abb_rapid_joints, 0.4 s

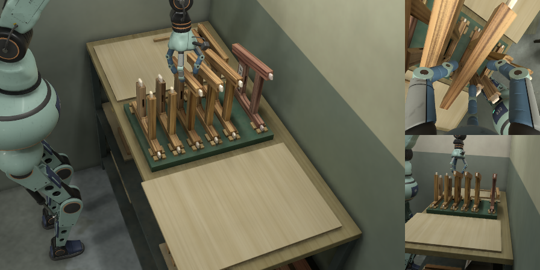R joints 22 24 91 -13 56 165, 483 -254 265, 0 -24 -97, -100 0 0, 62, tips 0 -39 146, 33 19 147, -34 20 146. Torso joints 308. Base. Camera -32 -1434 1315, 32 62 -72, 92 -39 7
MoveAbsJ [22.0,23.8,90.7,-13.3,56.2,165.1], vmax, fine, tool0;
g_MoveTo 61.5;
Set_thumb [0.0,-38.7,146.5];
Set_index [33.2,19.4,146.8];
Set_middle [-33.9,19.5,146.4];
Set_torso [307.9];
Set_base [0.0,0.0,0.0];

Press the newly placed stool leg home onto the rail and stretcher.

MoveAbsJ [22.6,24.6,90.8,-13.3,55.2,164.7], vmax, fine, tool0;
g_MoveTo 61.8;
Set_index [33.5,19.5,146.9];
Set_middle [-34.0,19.5,146.4];
Set_base [0.0,-0.1,0.0];
